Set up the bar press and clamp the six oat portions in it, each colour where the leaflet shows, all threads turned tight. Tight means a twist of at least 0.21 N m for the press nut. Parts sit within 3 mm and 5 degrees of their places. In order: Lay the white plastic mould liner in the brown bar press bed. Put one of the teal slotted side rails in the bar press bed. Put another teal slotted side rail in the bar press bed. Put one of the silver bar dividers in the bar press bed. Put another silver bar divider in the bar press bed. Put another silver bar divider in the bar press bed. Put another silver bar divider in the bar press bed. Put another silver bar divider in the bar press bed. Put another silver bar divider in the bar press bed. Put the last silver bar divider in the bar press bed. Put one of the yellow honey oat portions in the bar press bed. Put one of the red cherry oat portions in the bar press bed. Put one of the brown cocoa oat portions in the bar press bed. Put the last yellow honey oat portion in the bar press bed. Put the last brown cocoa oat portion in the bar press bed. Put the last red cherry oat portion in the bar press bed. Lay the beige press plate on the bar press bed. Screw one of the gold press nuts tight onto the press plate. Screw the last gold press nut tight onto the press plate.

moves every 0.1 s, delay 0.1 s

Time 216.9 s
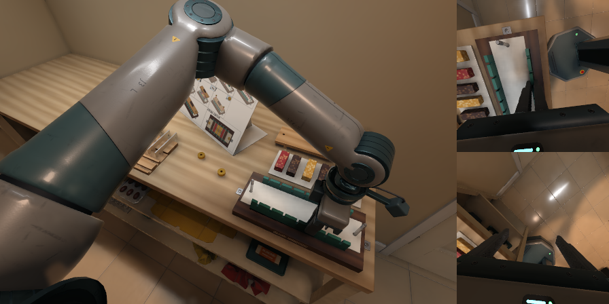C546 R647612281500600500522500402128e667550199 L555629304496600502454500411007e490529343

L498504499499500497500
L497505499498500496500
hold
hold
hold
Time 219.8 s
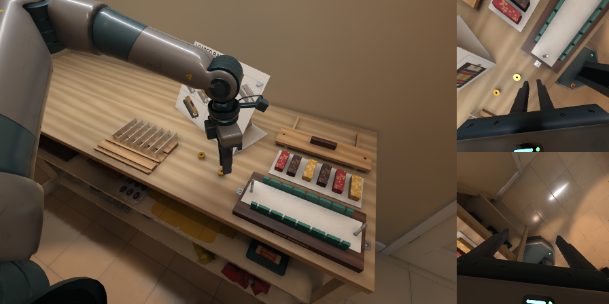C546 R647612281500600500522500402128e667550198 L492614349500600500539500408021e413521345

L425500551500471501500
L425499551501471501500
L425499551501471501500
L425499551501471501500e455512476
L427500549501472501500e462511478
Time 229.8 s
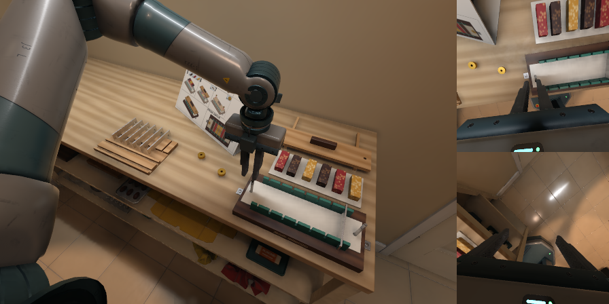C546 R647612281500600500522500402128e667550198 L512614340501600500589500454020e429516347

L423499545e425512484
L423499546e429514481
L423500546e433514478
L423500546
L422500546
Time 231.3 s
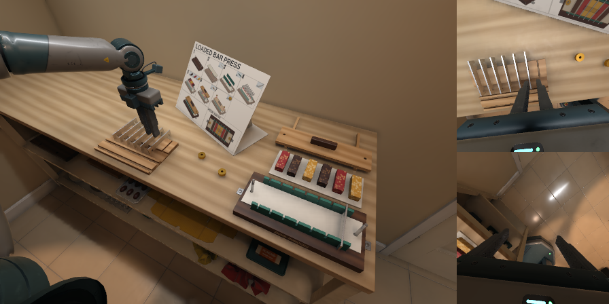C546 R647611281500600500522500402128e668550198 L435623387500600500589500454020e378535328

L497513501e501510503
Le502505503
hold
L500500499500499500500
hold
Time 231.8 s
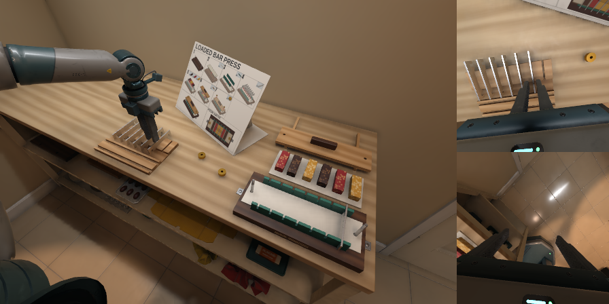C546 R647612281500600500522500402128e668550198 L434628388500600500589500454020e377537328

hold
hold
L500509499
L500518499
L500523499
L500520499
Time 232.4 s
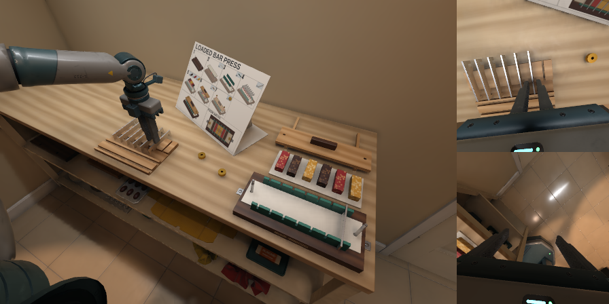C546 R647612281500600500522500402128e668551198 L434631388500600500589500454020e378539329

L500512499
hold
L500501499
hold
L499500499500500500480
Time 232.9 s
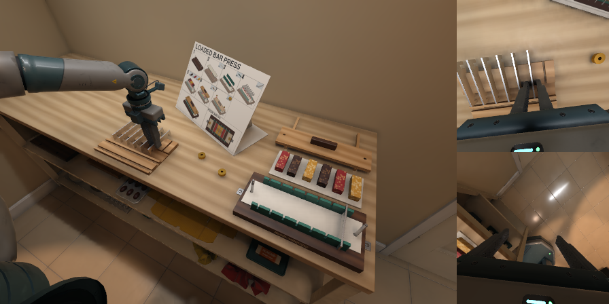C546 R647612281500600500522500402128e668550198 L434635388500600500589500454020e378541330

hold
hold
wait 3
L500485499
L503470497
L517457489
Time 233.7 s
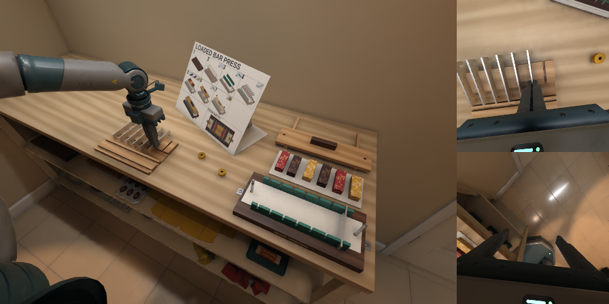C546 R647612281500600500522500402128e668550198 L435632388500600500589500454003e378539329

L533454478e508477502
L551463466e517477509
L563475459e525479515
L570485454e532482520
L572490453e539483523
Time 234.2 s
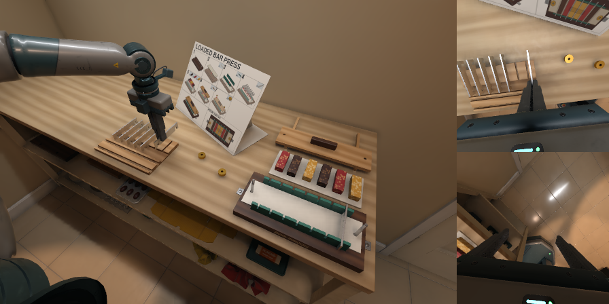C546 R647612281500600500522500402128e668550199 L451619378499600501589501454003e384531332

L573491452
L573491451
L574491451
L574491451e563484525
L574491451e567482523
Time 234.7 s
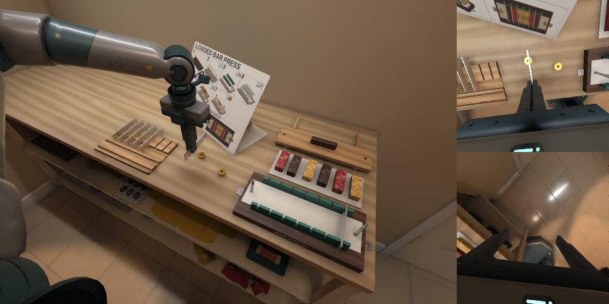C546 R647612281500600500522500402128e668550198 L483615357499600500589501454003e403524342

L573492451e572482520
L573491451
L573492452
L573491452
L573491452e583489504
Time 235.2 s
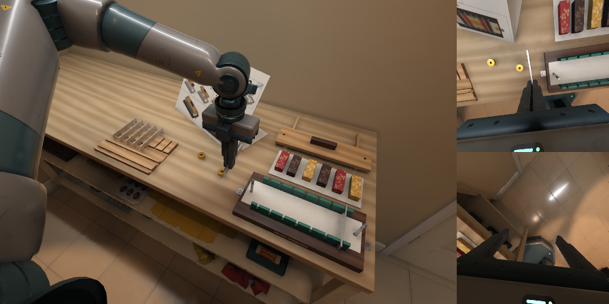C546 R647612281500600500522500402128e667550198 L512612339499600500589501454003e433518348

L573491451e584489498
L572491451e584490493
L572491451e584493488
L571492452e582495484
L567493456
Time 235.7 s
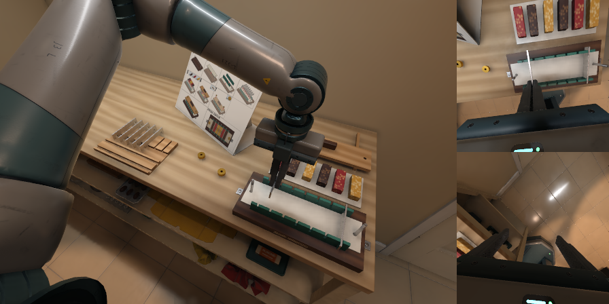C546 R647612281500600500522500402128e667550199 L539609322499600500589501454003e466513346

L560495460
L550502466500501499500
L541511471
L531523478
L522532484
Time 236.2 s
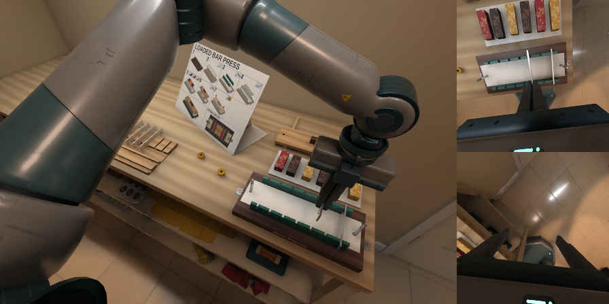C546 R647612281500600500522500402128e667550199 L561610308499600500589501454003e489516339

L513532491
L506527495
L501517498
hold
L499503499500500500500
